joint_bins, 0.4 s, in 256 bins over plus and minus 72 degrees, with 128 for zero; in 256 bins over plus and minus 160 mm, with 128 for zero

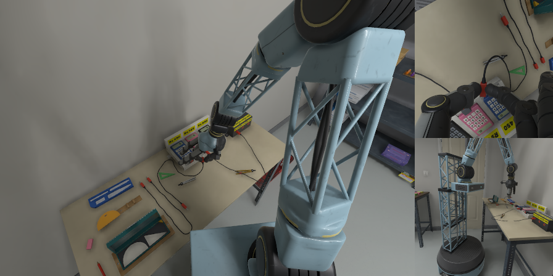R joints 11 23 24 134 19 24 -96, 502 164 1017, -2 29 -96, -1 96 29, 5, tips 0 -16 175, 30 105 172, 0 12 177, -30 95 176. Torso joints 590. Base. Camera 17 196 1737, 64 -7 -76, -10 -99 0

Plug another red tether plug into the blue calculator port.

130 148 132 114 113 139 93 0 128 128 128 128 128 128 128 128 128 128 128 128 128 128 128 128
